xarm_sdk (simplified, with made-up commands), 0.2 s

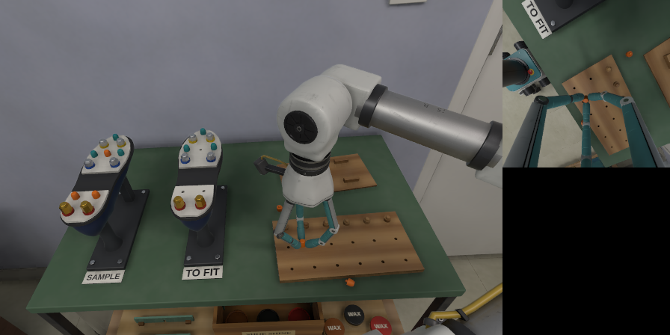R 436 -251 72, 0 0 -100, 53 -85 0, 9, tips 0 -11 199, 9 5 199, -9 6 199. Base. Camera 87 -177 590, 74 3 -67, -2 -100 -6
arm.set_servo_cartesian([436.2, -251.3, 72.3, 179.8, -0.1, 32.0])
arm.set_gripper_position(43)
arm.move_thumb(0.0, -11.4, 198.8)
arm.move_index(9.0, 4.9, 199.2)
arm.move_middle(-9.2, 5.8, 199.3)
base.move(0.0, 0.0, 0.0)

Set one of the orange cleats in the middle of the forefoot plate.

arm.set_servo_cartesian([472.6, -211.5, 116.0, 179.9, -0.2, 31.9])
arm.set_gripper_position(0)
arm.move_thumb(0.0, -4.3, 196.7)
arm.move_index(-0.4, -0.2, 195.1)
arm.move_middle(0.9, -1.0, 195.3)
base.move(0.0, 0.1, 0.0)
